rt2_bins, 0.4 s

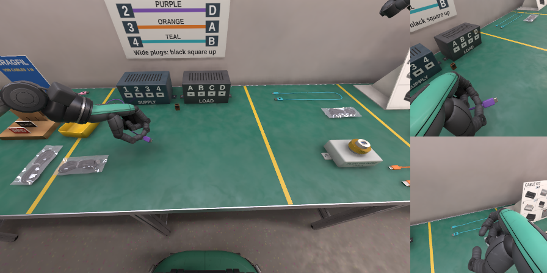R 550 -335 324, 26 34 -90, 78 -63 0, 11, tips 17 29 106, 17 65 107, 6 43 74, -10 40 66, -21 39 60. L 454 170 75, -23 -41 -88, -88 47 1, 0, tips 18 -39 107, 19 -50 108, 7 -45 63, -10 -43 56, -22 -42 51. Base. Head 0 35. Camera 193 0 388, 65 0 -76, 0 -100 0

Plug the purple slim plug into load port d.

0 128 128 128 128 128 128 226 128 128 128 128 128 128 128 128 128 128 128 128 128 128 128 128 128 128 128 128 128 253 128 128 128 128 128 128 128 128 128 128 128 128 128 128 128 127 115 128 128 128
